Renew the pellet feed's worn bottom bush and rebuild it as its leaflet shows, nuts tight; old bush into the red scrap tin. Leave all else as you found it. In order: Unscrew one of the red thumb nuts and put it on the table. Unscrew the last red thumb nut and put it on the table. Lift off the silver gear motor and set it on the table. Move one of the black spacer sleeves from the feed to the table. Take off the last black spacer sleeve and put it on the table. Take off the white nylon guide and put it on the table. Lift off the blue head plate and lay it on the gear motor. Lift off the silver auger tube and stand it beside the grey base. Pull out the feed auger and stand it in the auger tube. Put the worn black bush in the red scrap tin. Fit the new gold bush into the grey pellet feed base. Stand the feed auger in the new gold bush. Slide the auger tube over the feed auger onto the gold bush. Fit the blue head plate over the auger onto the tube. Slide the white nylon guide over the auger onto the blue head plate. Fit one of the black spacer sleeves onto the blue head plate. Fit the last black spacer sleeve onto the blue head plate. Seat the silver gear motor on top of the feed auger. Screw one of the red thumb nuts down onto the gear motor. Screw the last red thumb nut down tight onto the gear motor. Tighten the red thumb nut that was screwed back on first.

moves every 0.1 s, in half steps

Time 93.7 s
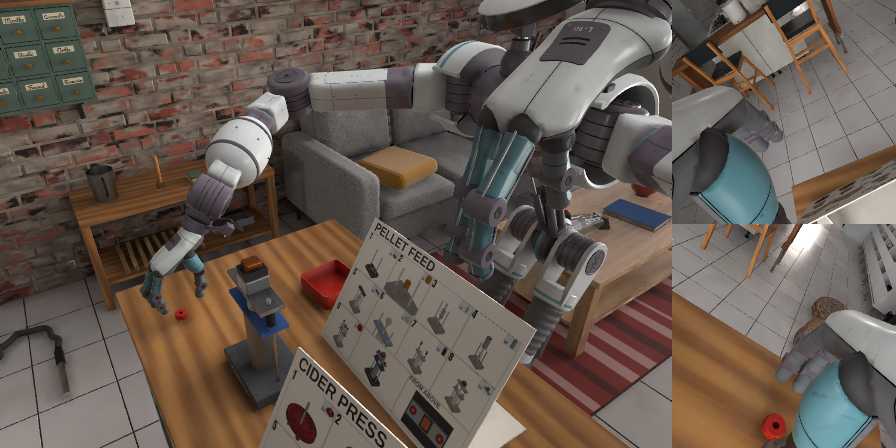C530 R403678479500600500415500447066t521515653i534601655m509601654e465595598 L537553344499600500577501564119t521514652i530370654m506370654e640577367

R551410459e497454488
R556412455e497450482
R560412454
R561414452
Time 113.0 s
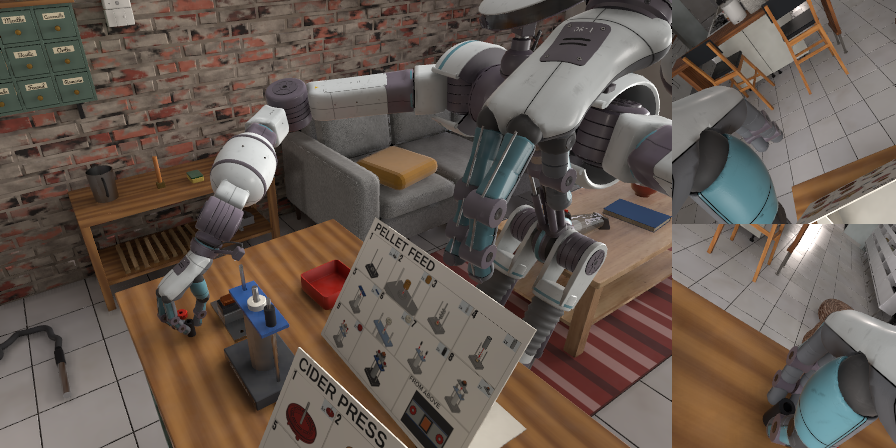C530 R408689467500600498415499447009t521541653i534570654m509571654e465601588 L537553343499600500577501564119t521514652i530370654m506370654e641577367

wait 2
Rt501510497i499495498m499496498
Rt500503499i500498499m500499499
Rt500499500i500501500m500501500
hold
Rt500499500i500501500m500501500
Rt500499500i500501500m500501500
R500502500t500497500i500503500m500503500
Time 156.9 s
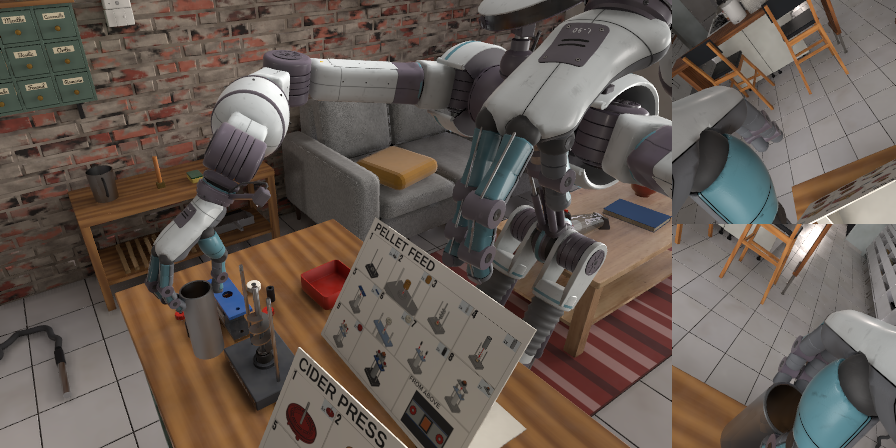C530 R432635423501600501415501448049t521522653i534591654m509592654e468575551 L536554343499600500577501564119t521514652i530370654m506370654e640577367

R482602488e499548482
R487594491
R492576494
R497560497
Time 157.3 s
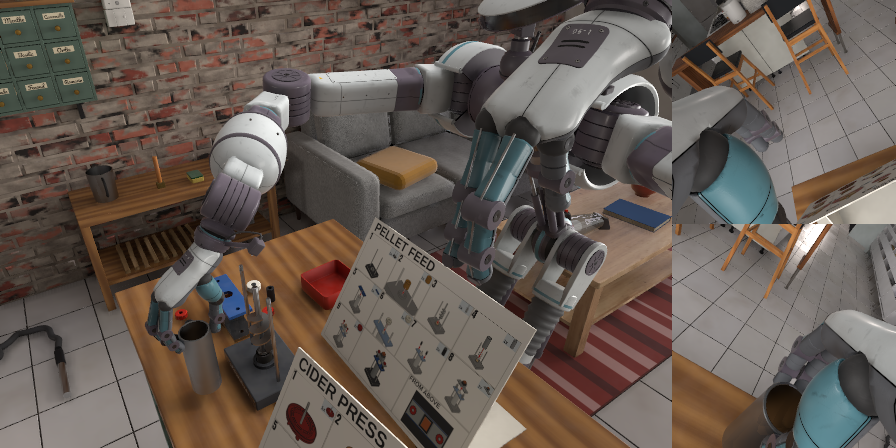C530 R428655421501600501415502448049t521522653i534591654m509592654e468585548 L536554343499600500577501564119t521514652i530370654m506370654e640577367

R500544500
R502530499t500518497
R502520499
R502514499
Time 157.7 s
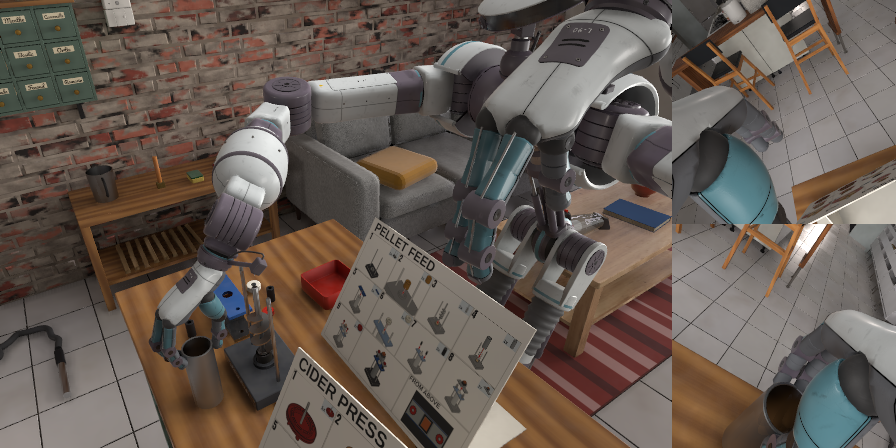C530 R428663420501600501415501447049t521522653i534591654m509592654e468590547 L536554343499600500577501564119t521514652i530370654m506370654e640577367

R501506502
hold
hold
hold
R498506501t500514498i499493499m500493498
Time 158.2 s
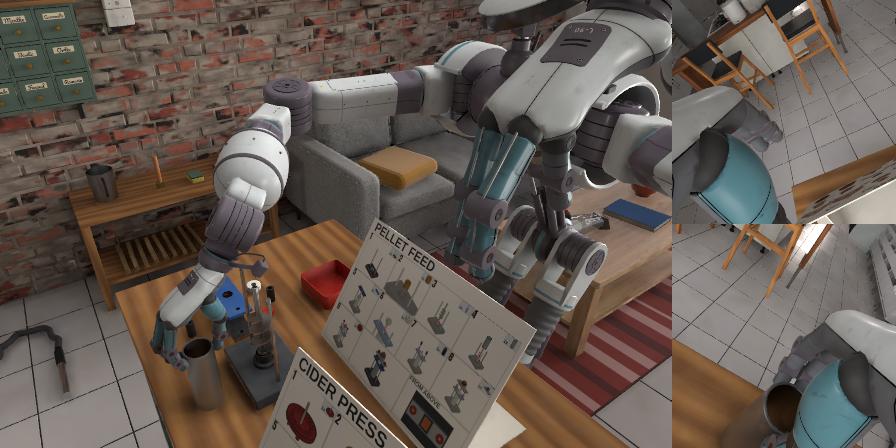C530 R428664420500600501415501447049t521522653i534591654m509592654e468590547 L537554343499600500577501564119t521514652i530370654m506370654e641577367

Rt500505500i500498500m500498500
Rt500499500i500501500m500501500
hold
R499504502i500501500m500501500
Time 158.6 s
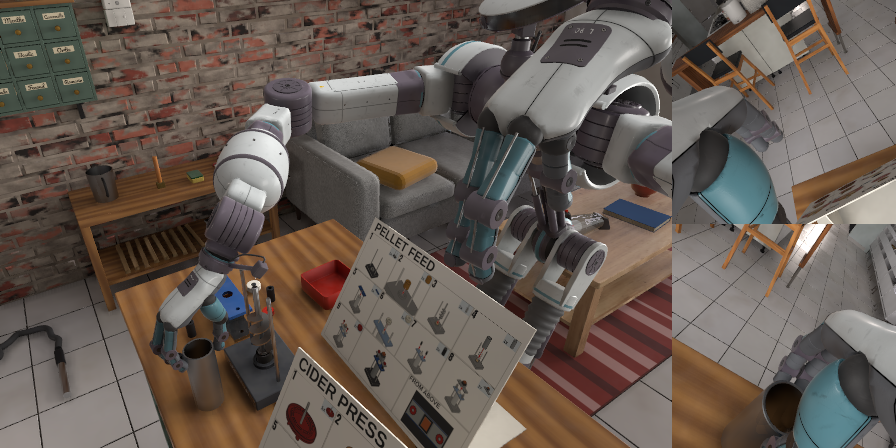C530 R428665420501600501415501448053t521520653i534593655m509593654e468590547 L537554343499600500577501564119t521514652i530370654m506370654e640577367

Rt500499500i500501500m500501500
Rt500498500i500503500m500503500
Rt500494500i500508500m500507500
Rt500492500i500510500m500510500
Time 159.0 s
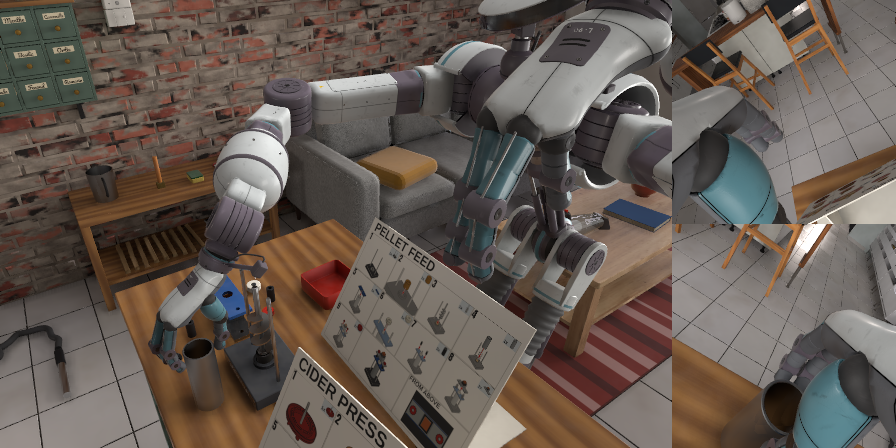C530 R428665421501600501415501448062t521516653i534599655m509598654e468590547 L537554343499600500577501564119t521514652i530370654m506370654e640577367

Rt501494500
Rt501498500m500504500
hold
hold
R500492500
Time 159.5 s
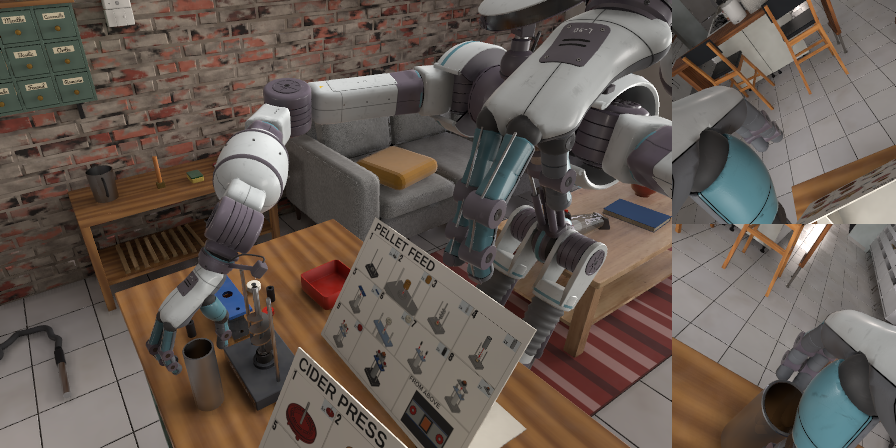C530 R428665420501600501415501448071t521512653i534604655m509604654e468590547 L537554343499600500577501564119t521514652i530370654m506370654e640577367

R500484500
R500468500
R501454502
R505434505
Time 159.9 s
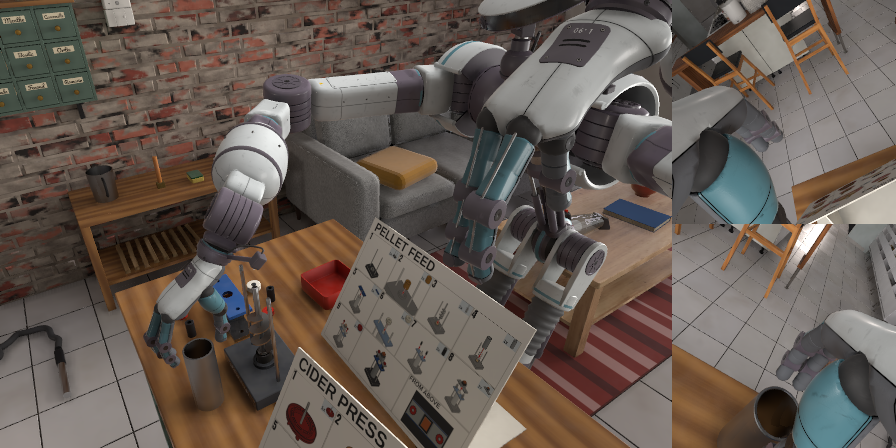C530 R428659421500600501415501448071t521512653i534604655m509604654e468587548 L536554343499600500577501564119t521514652i530370654m506370654e640577367

R515424508
R530414517
R541414528500500500500
R554420537
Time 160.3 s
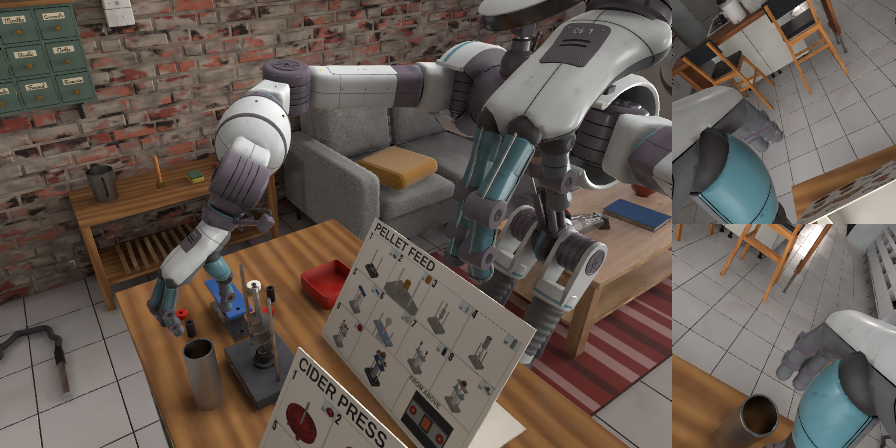C530 R434642424500600500415500448071t521512653i534604655m509604654e467578553 L537554343499600500577501564119t521514652i530370654m506370654e640577367

R566434542500500500500
R571458547
R571478547e498472544
R563496539
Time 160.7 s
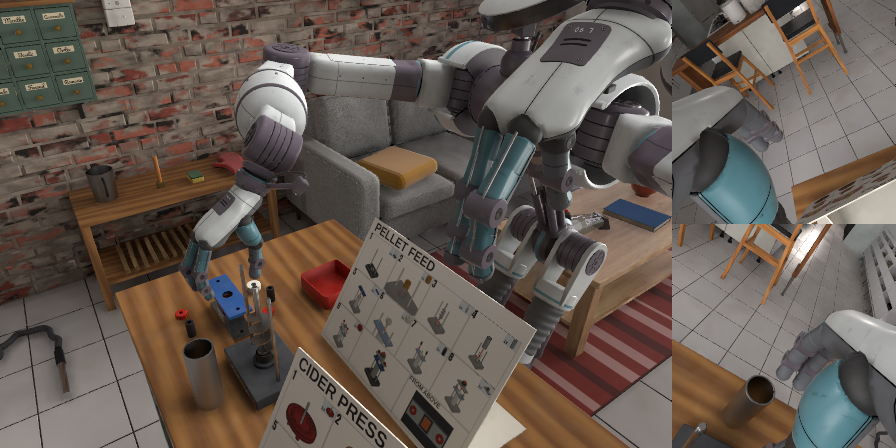C530 R448632433499600499415499448071t521512653i534604655m509604654e466571563 L537554343499600500577501564119t521514652i530370654m506370654e641577367

R548504530
R533510520
R518508512
R509504504
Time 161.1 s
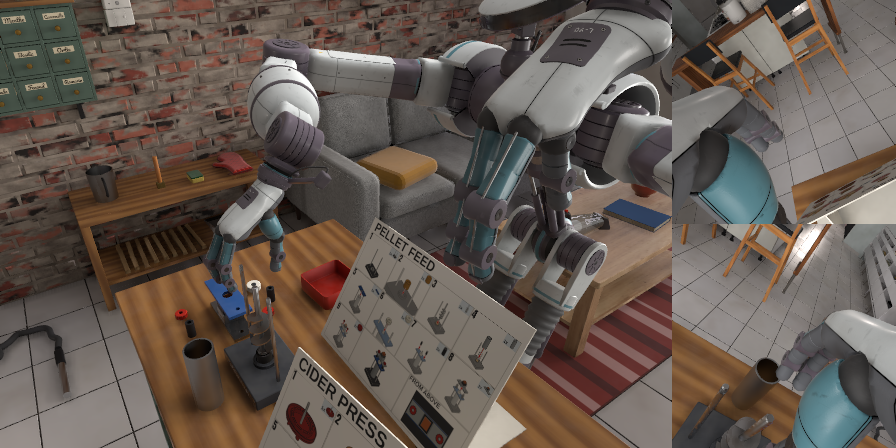C530 R456633438500600500415500448071t521512653i534604655m509604654e466570567 L537554343499600500577501564119t521514652i530370654m506370654e641577367

R504502501500500500500
hold
R500500500
Rt500503500i500498500m500498500
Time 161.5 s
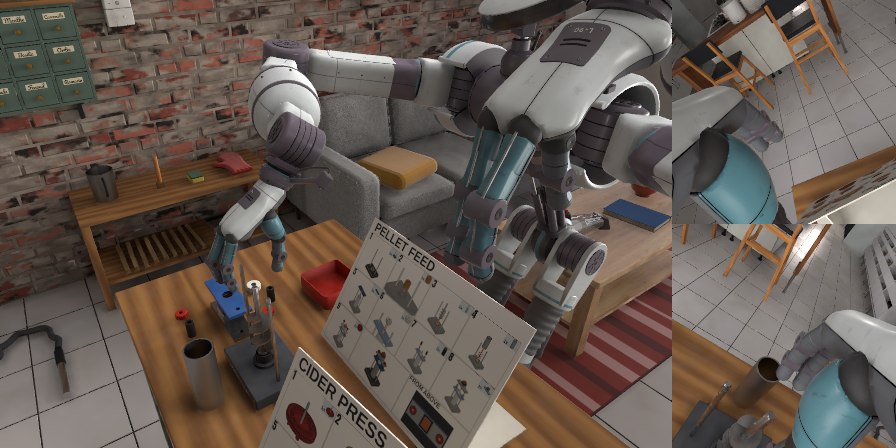C530 R456633438500600500415500448071t521512653i534604655m509604654e466570567 L537554343499600500577501564119t521514652i530370654m506370654e641577367

R500508500t500506500i500495500m500495500
R500518500t500509500i500491500m500492500
R500534500t500511500i500490500m500490500
R500544500t500510500i500489500m500489500
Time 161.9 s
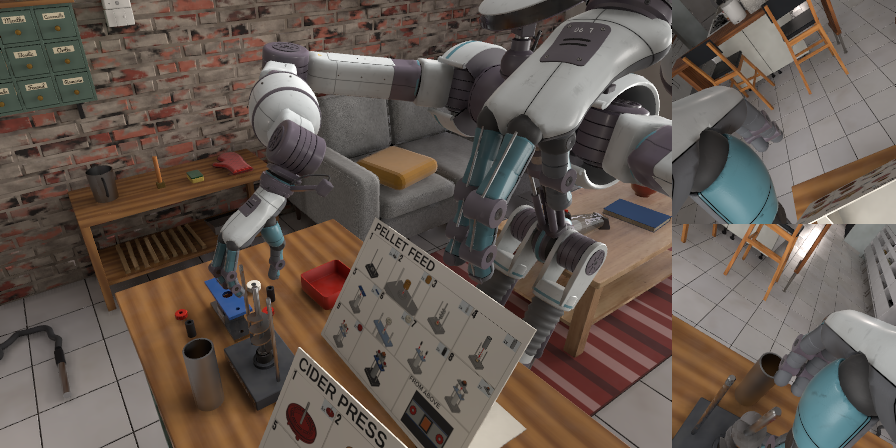C530 R456638438500600500415500448050t522523653i534594655m509594654e466572567 L537554343499600500577501564119t521514652i530370654m506370654e641577367

R500548500t500509500i500489500m500489500
R502544499t500507500i500495500m500495500
R502532499t500502500i500496500m500496500
R500520500t500499500i500499500m500499500
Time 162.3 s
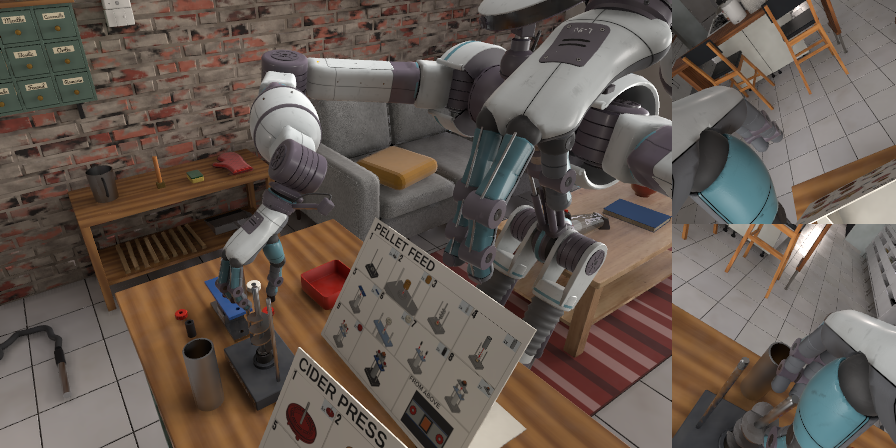C530 R456646438500600500415500448035t522530653i534586655m509586654e465577566 L536554343499600500577501564119t521514652i530370654m506370654e641577367

R500510500t500503499i499497499m500497499
Rt500501500i500499500m500499500
Rt500503500i500499500m500499500
Rt500508498i500496499m500496499
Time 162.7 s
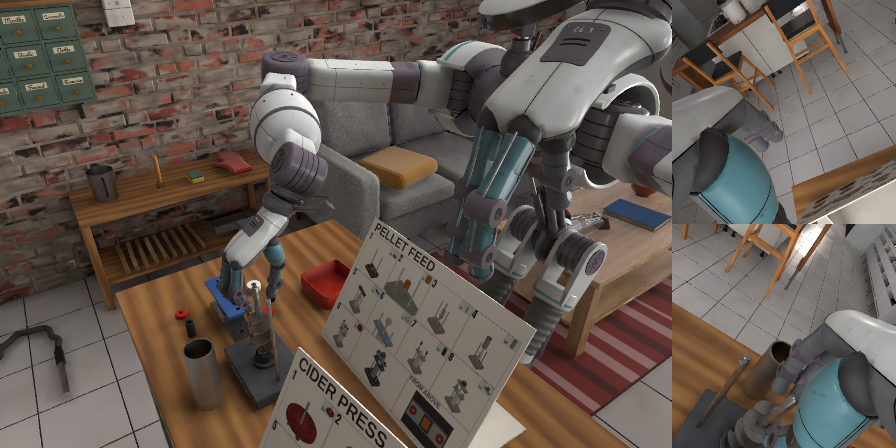C530 R456647438500600500415500448032t522532653i534584654m509584654e465577566 L537554343499600500577501564119t521514652i530370654m506370654e641577367

Rt500501500i500499500m500499500
Rt500502500i500497500m500496500
Rt499501501i500498501m500497501
Ri500496501m500496501
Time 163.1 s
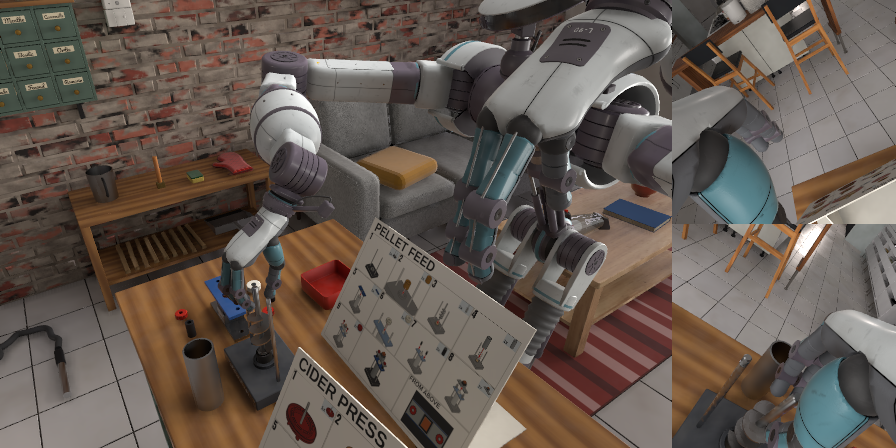C530 R456647438500600500415500448024t521535653i534580655m509580654e465577566 L537554343499600500577501564119t521514652i530370654m506370654e641577367

Rt500503500i500496500m500496500
Rt500504500i500494500m500495500
Rt500504500i500494500m500494500
Rt500504500i500495500m500495500
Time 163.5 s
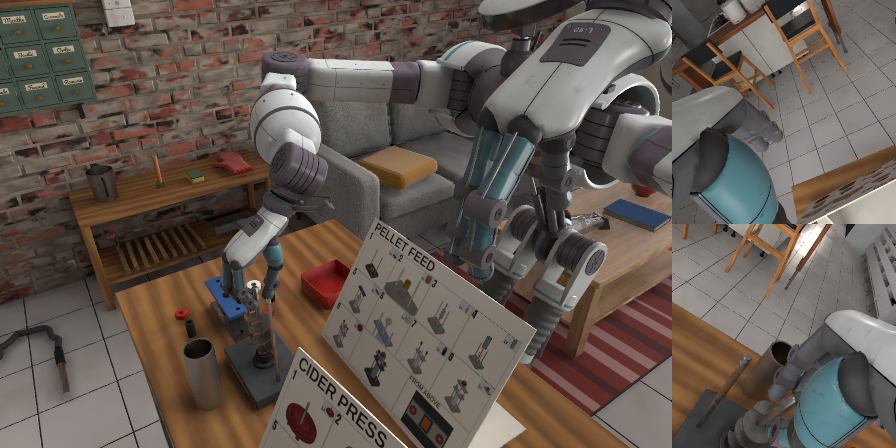C530 R456647438500600500415500448013t521540653i534574655m509573655e465577566 L537554343499600500577501564119t521514652i530370654m506370654e641577367

Rt500504500i500494500m500495500
Rt500504500i500494500m500494500
Rt500504500i500494500m500495500
Rt500504500i500494499m500495499
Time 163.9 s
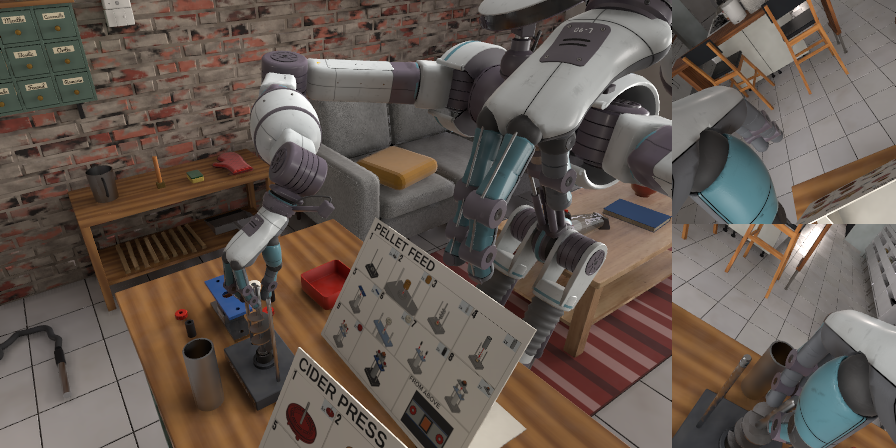C530 R456647438500600500415500448003t522544653i534567655m509567655e465577566 L537554343499600500577501564119t521514652i530370654m506370654e641577367

Rt500501500i500498499m500499499
Rt500505498i499496498m500497498
Rt501511496i498495497m499495497
Rt501513496i498493498m499494497
R500498500
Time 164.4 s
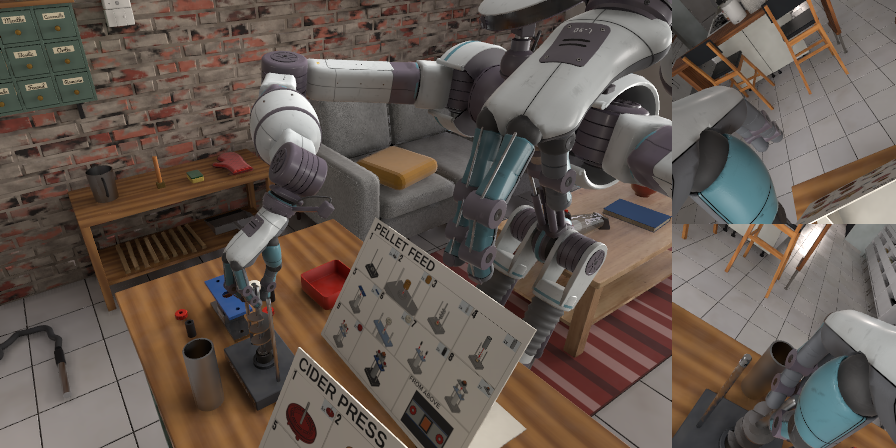C530 R456647438500600500415500448000t521546652i534566654m509565653e465578566 L536554343499600500577501564119t521514652i530370654m506370654e641577367

R500490500m500495498
R500482500t501511496i498493497m500495498
R500468500t501512496m500495498
R500462500
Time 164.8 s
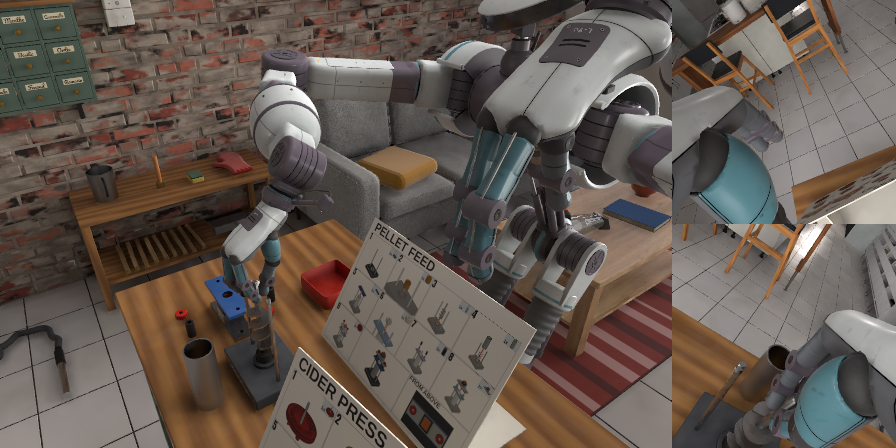C530 R456643438500600500415500448000t521547652i534566654m509564653e465576566 L536554343499600500577501564119t521514652i530370654m506370654e641577367

R500462500
R500472500
R500484500
hold
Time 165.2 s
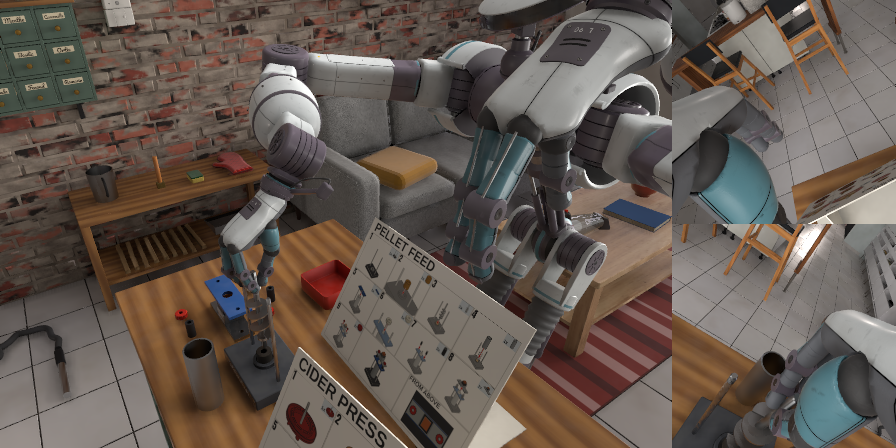C530 R456638438500600500415500448000t521547652i534566654m509564653e466573567 L537554343499600500577501564119t521514652i530370654m506370654e641577367

hold
R497494497
R490486494
R480474487
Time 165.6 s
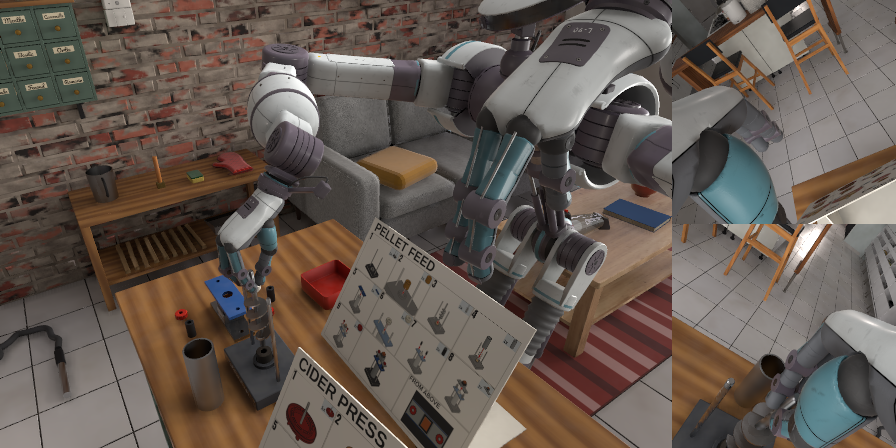C530 R455637437500600500415500447000t521547652i534566654m509564653e466573566 L536554343499600500577501564119t521514652i530370654m506370654e641577367

R467462480e505478482
R454450469
R444440462500500500500
R436438458
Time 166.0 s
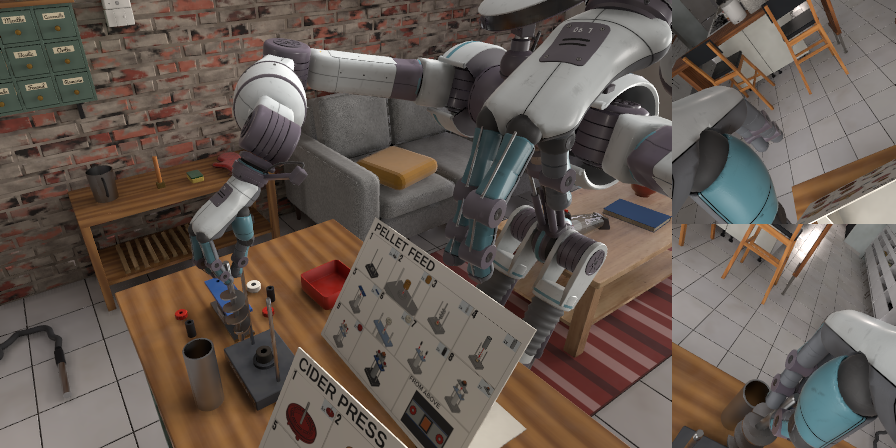C530 R445626430500600500415500447000t521547652i534566654m509564653e467569561 L537554343499600500577501564119t521514652i530370654m506370654e640577367

R434438458
R439446461
R447458465
R457482473
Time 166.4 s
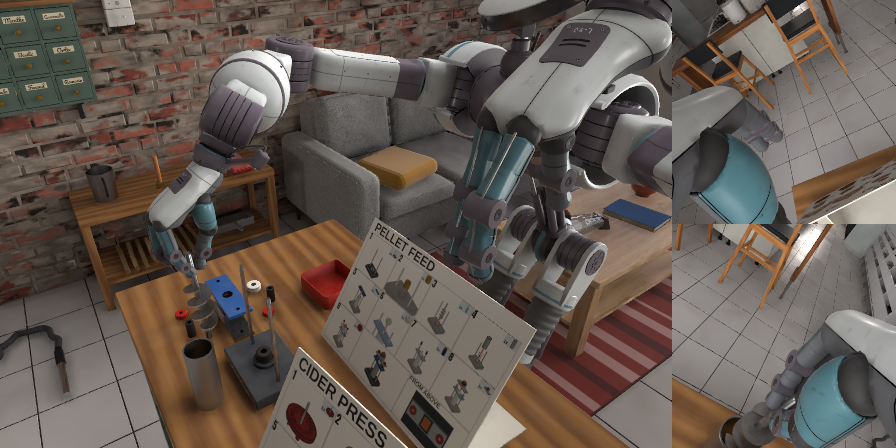C530 R432616422501600500415501447000t521547652i534566654m509564653e469566552 L537554343499600500577501564119t521514652i530370654m506370654e640577367

R467500478
R480512489
R493514496
hold
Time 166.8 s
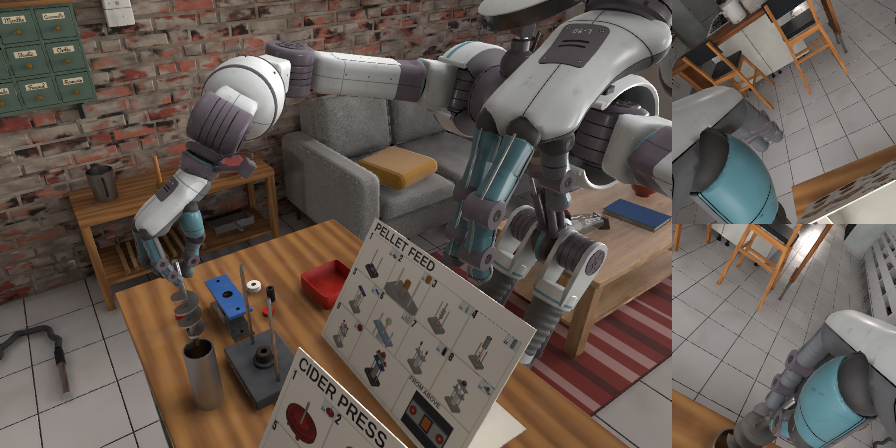C530 R429619420500600500415500447000t521547652i534566654m509564653e470568548 L536554343499600500577501564119t521514652i530370654m506370654e640577367

hold
hold
hold
R501506498
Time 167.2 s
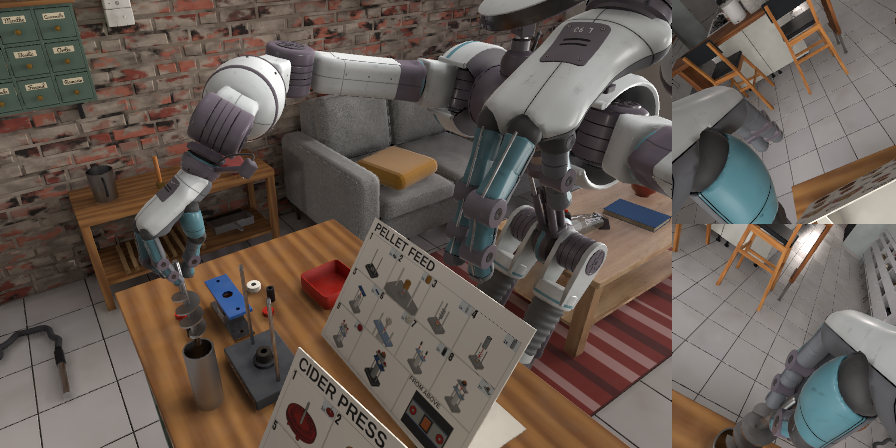C530 R429619420500600500415500447000t521547652i534566654m509564653e470568549 L537554343499600500577501564119t521514652i530370654m506370654e640577367

R501514498
R499524498
R500530500
R500534500
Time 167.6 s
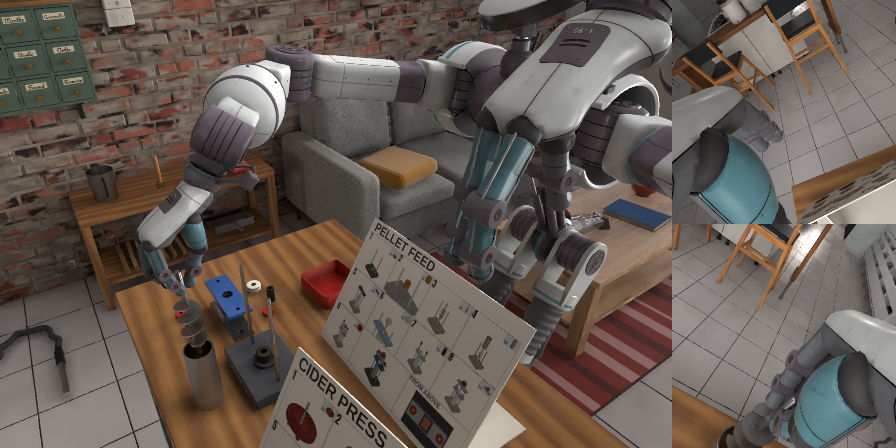C530 R429625420500600500415500447000t521547652i534566654m509564653e470570548 L536554343499600500577501564119t521514652i530370654m506370654e640577367

R500534500
R500534500
R502534501
R502534501
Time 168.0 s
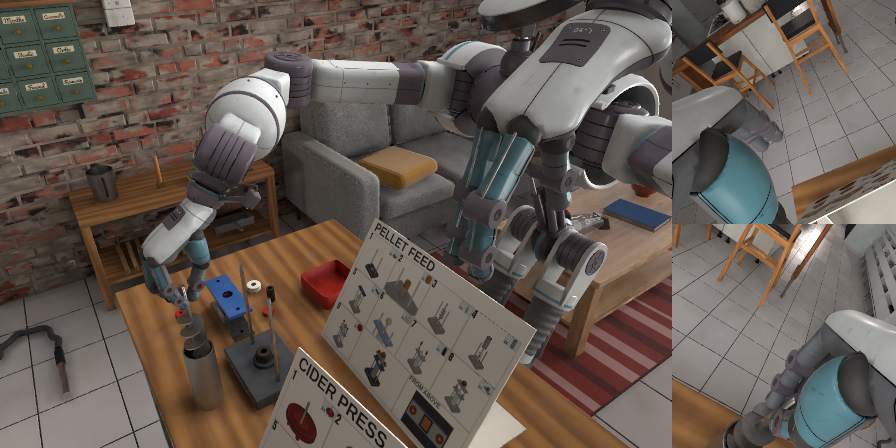C530 R429632420500600500415500448000t521547652i534566654m509564653e469574548 L536554343499600500577501564119t521514652i530370654m506370654e640577367

R502532499
R500526500
R500518500
hold
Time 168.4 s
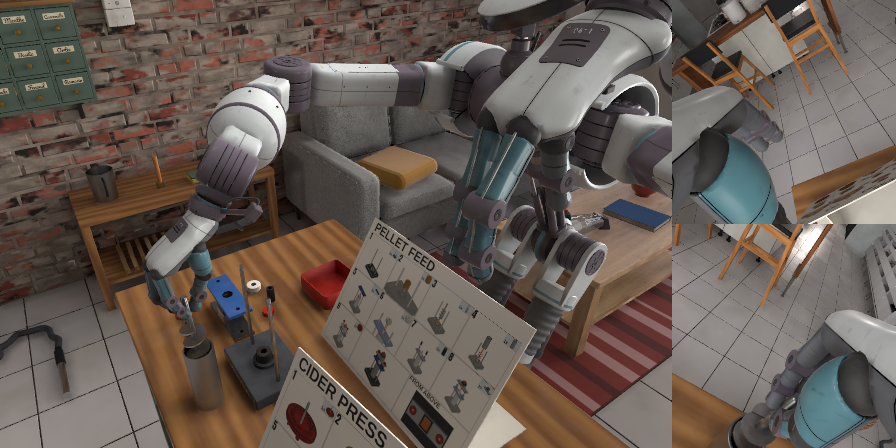C530 R429637420500600500415500447000t521547652i534566654m509564653e469577548 L536554343499600500577501564119t521514652i530370654m506370654e640577367

hold
hold
hold
R500506500
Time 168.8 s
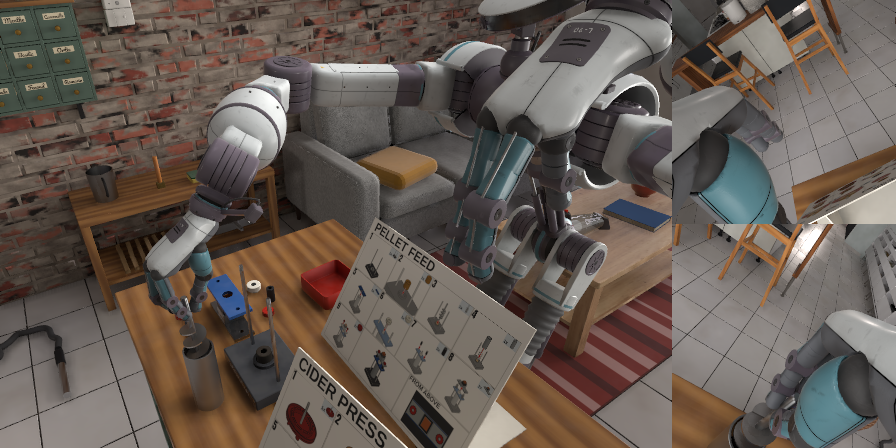C530 R429637420500600500415500447000t521547652i534566654m509564653e469577548 L537554343499600500577501564119t521514652i530370654m506370654e640577367

R501516502
R502532501
R502540501
R502548501
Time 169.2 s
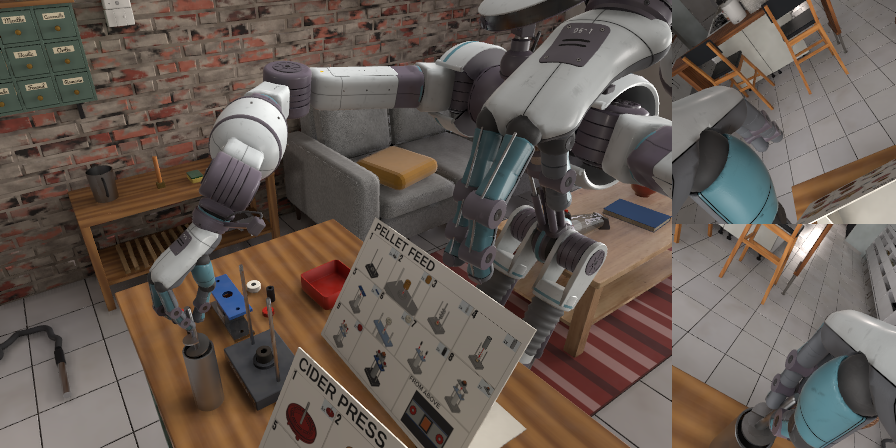C530 R429645420500600500415500447000t521547652i534566654m509564653e468580548 L536554343499600500577501564119t521514652i530370654m506370654e640577367

R501546502
R501540502
R502530499
R502524499
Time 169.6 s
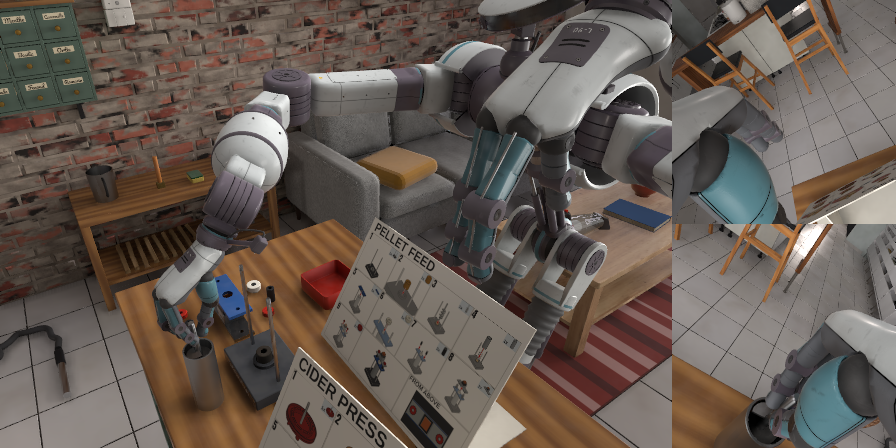C530 R429653420500600500415500447000t521547652i534566654m509564653e468584548 L536554343499600500577501564119t521514652i530370654m506370654e640577367

R500520500
R500516500
R501512502
R501506502
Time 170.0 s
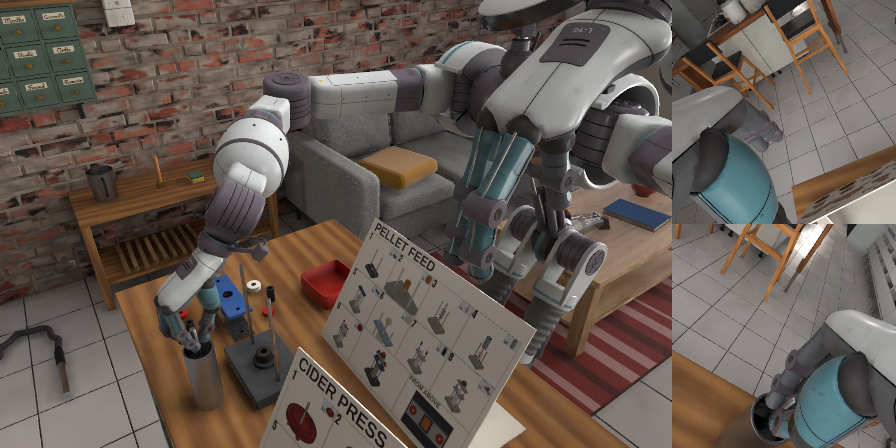C530 R429656420500600500415500447000t521547652i534566654m509564653e468586548 L537554343499600500577501564119t521514652i530370654m506370654e640577367

hold
hold
hold
R499506498t501511497i498493498
Rt501503498i499501499m500504500
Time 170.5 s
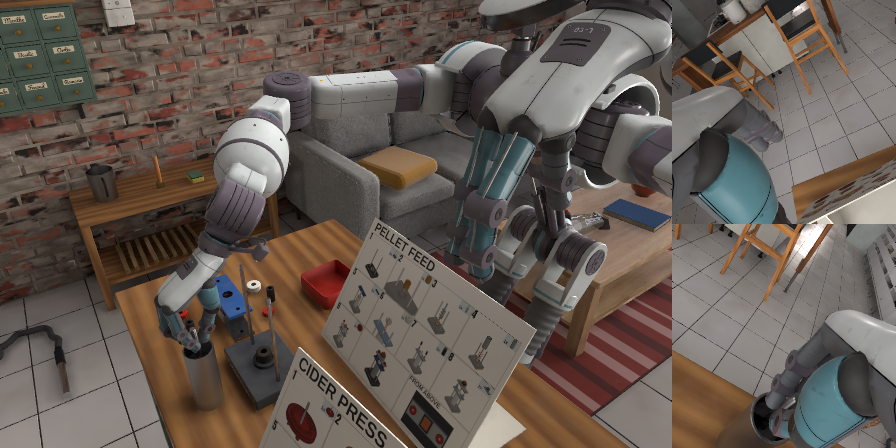C530 R429656420499600500415499447000t521547652i534566655m509564653e468586548 L537554343499600500577501564119t521514652i530370654m506370654e640577367

Rt500488500i502515501m501518501
Rt500478501i501519500m501525501
Rt500478501i500522500m500522501
Rt500486501i499515500m499514501
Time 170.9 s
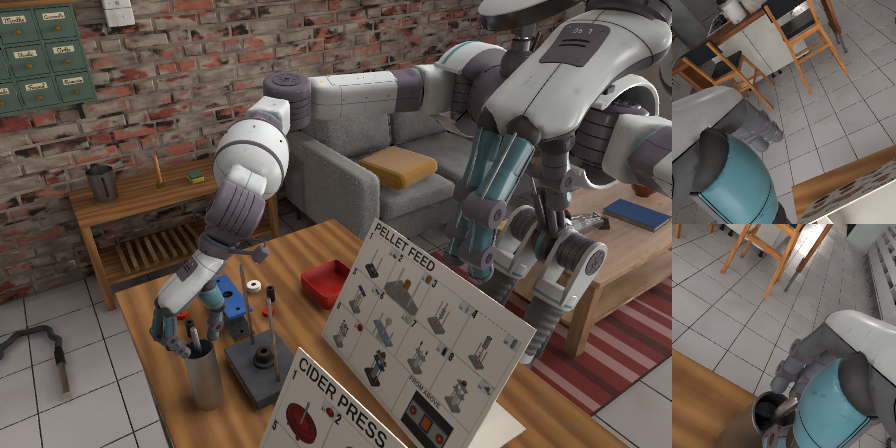C530 R429657420500600500415500447041t522527653i535588655m509588654e468587548 L536554343499600500577501564119t521514652i530370654m506370654e640577367

Rt500495500i499508500m499506501
hold
hold
hold
R500498500
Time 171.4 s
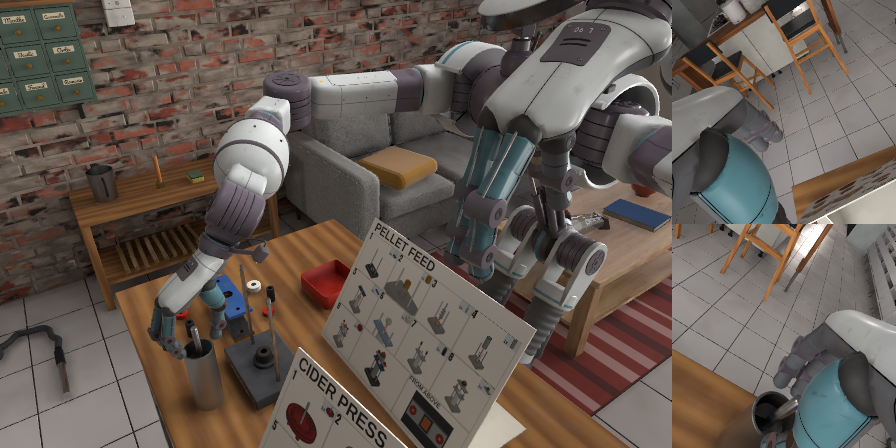C530 R429657420500600500415500447048t521524653i534592655m509592655e468587548 L537554343499600500577501564119t521514652i530370654m506370654e640577367

R500492500
R500480500
R501462502
R502448501
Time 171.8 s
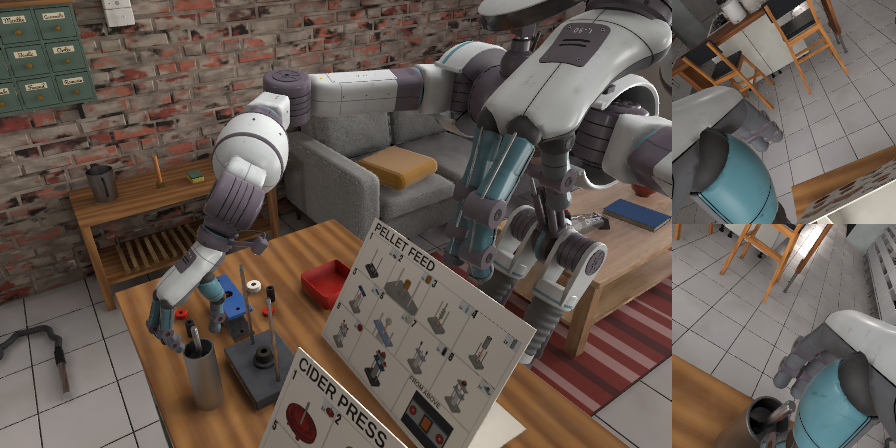C530 R429651420500600500415500448048t521524653i534592655m509592655e468585548 L536554343499600500577501564119t521514652i530370654m506370654e640577367

R513442509e500460508
R528448519
R554468537
R577502553
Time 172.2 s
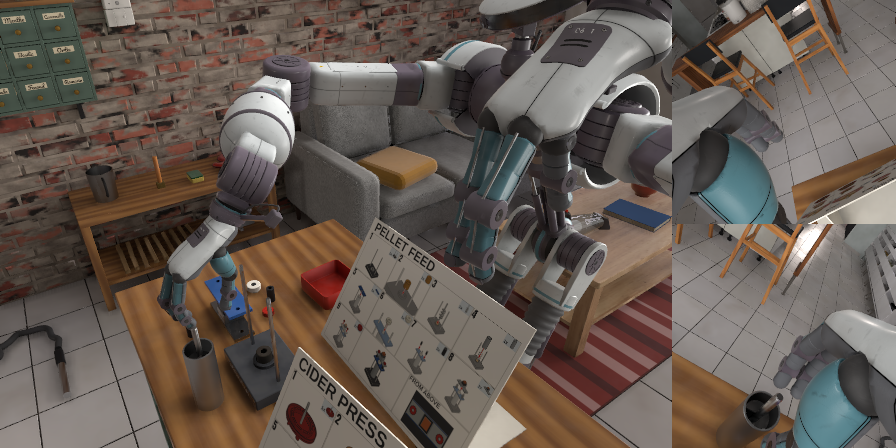C530 R438643425499600500415499447048t521524653i534593655m509592655e467577554 L537554343499600500577501564119t521514652i530370654m506370654e641577367

R585532557
R580552555
R566574544
R548584530
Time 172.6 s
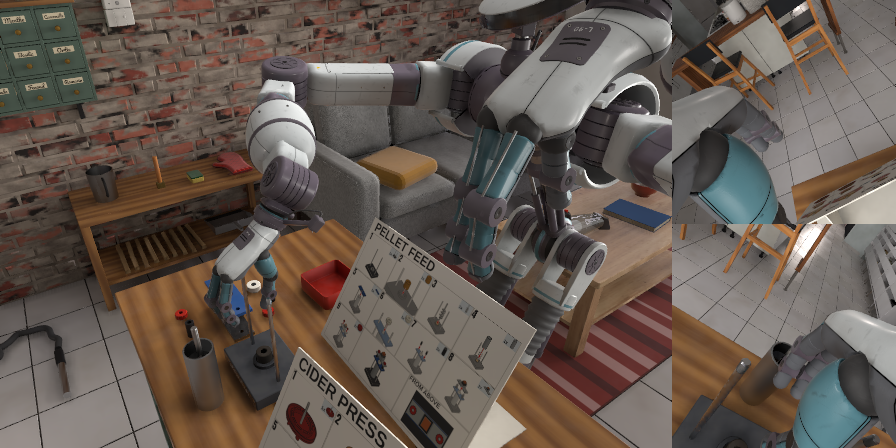C530 R453655436499600500415499448048t521524653i534593655m509592655e465581564 L537553344499600500577501564119t521514652i530370654m506370654e641577367

R527582515
R510568506
R502548501
R501530502
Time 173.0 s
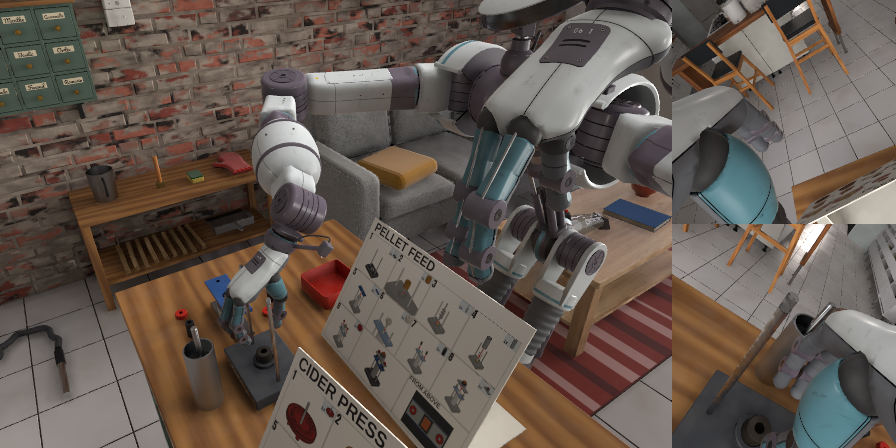C530 R455668437500600500415500447048t521524653i534593655m509592655e465588564 L536554343499600500577501564119t521514652i530370654m506370654e641577367

R502514501
hold
hold
hold
R500506500
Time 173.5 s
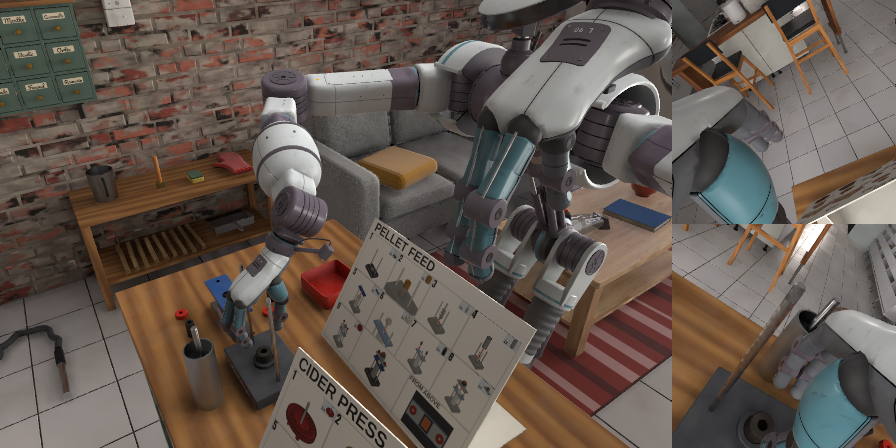C530 R455669437500600500415500447048t521524653i534593655m509592655e465589564 L537554343499600500577501564119t521514652i530370654m506370654e641577367

R500516500
R500534500
R500546500
R500550500e501520496
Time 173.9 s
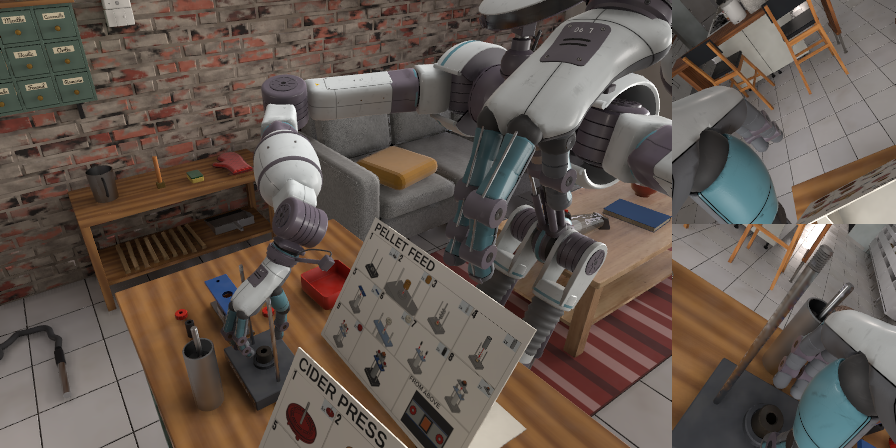C530 R455676438500600501415500447048t521524653i534593655m509592655e465592563 L537554343499600500577501564119t521514652i530370654m506370654e641577367

R500542500
R500530500
R500522500
R500512500
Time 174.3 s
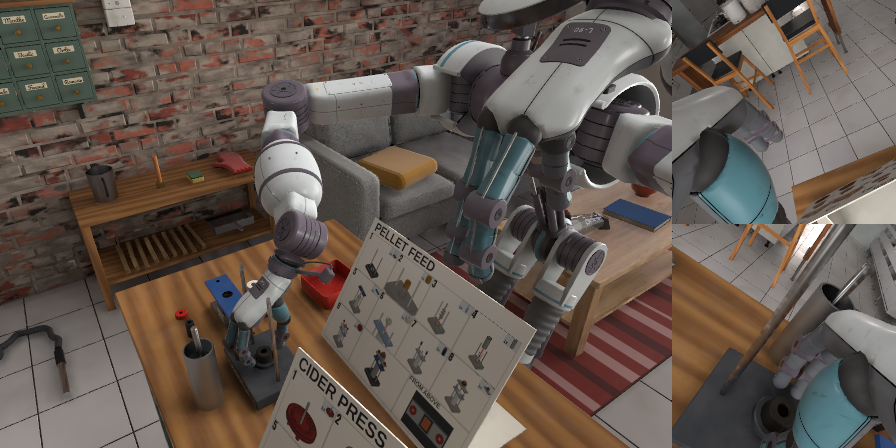C530 R455682438500600501415500447048t521524653i534593655m509592655e465595562 L537554343499600500577501564119t521514652i530370654m506370654e641577367

hold
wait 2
Rt500504500i500496500m500496500
Rt500505500i500494500m500495500
Rm500495500
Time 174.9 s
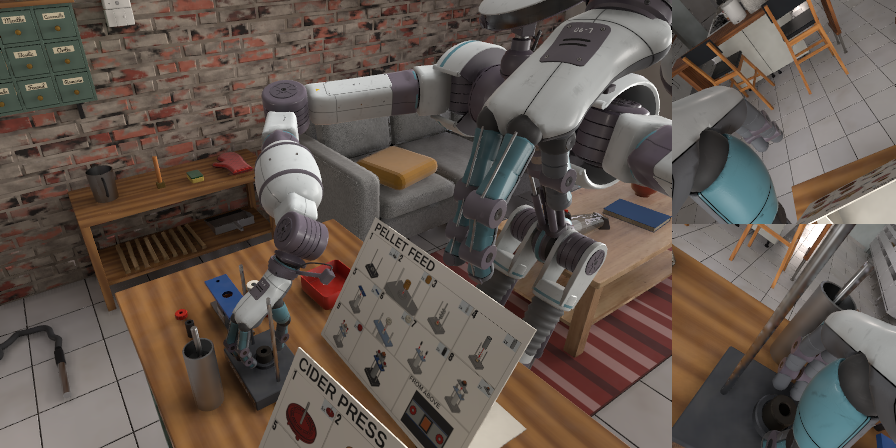C530 R455682438500600500415500447042t522527653i534589655m509589655e465596562 L537554343499600500577501564119t521514652i530370654m506370654e641577367

Rt500504500i500494500m500495500
Rt500503500i500494500m500495500
Rt500503500i500494500m500495500
Rt500503500i500494500m500495500
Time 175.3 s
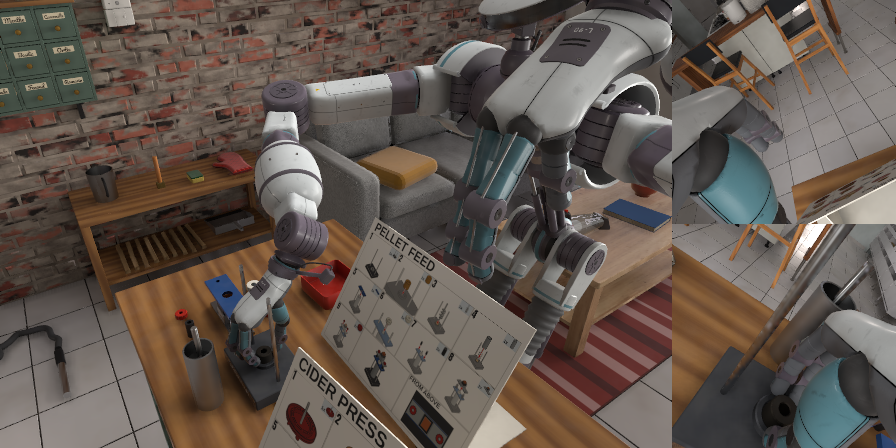C530 R455682438500600500415500447031t522531653i534582655m509583655e465596562 L537554343499600500577501564119t521514652i530370654m506370654e641577367

Rt500504500i500494500m500495500
Ri500499500m500495500
Rt500499500m500494499
Rt500502499i499496499m500499499
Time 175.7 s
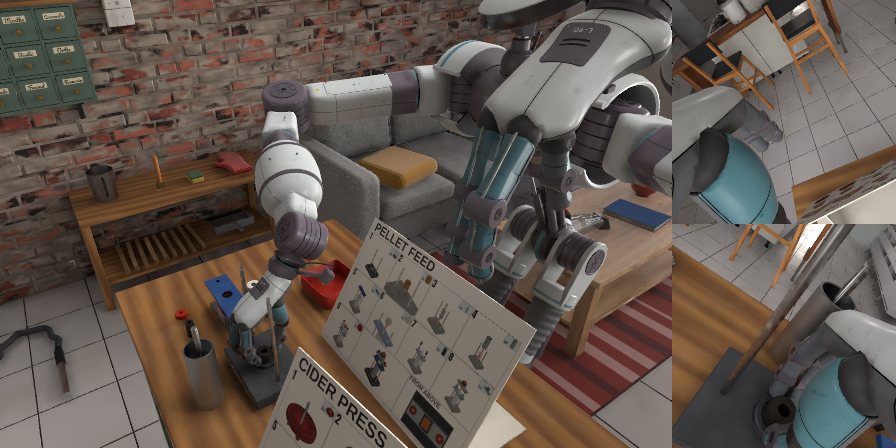C530 R455682438500600500415500447026t522532653i534580655m509578655e465596562 L537554343499600500577501564119t521514652i530370654m506370654e641577367

Rt500508498i499493498m500497498
Rt500511498i499492498m500497498
hold
R500496500m500496499
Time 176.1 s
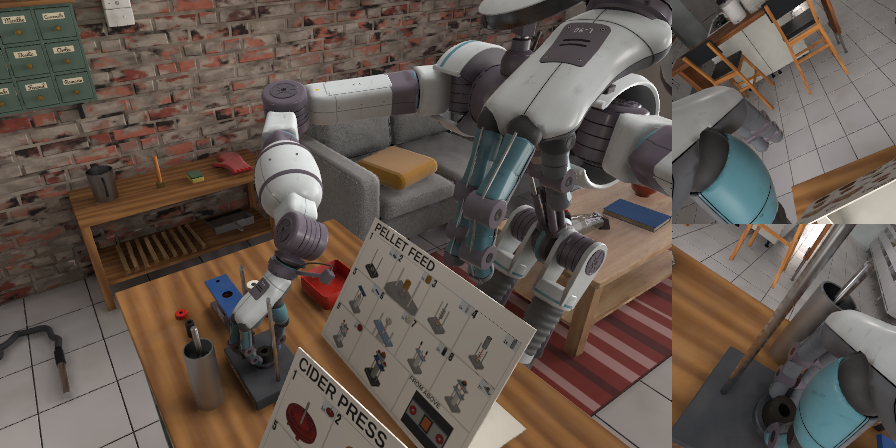C530 R455682437500600500415500447024t521534653i534578655m509578654e465596562 L537554343499600500577501564119t521514652i530370654m506370654e641577367

R500492500t501509498
R500486500
R500478500t502509498
R500478500
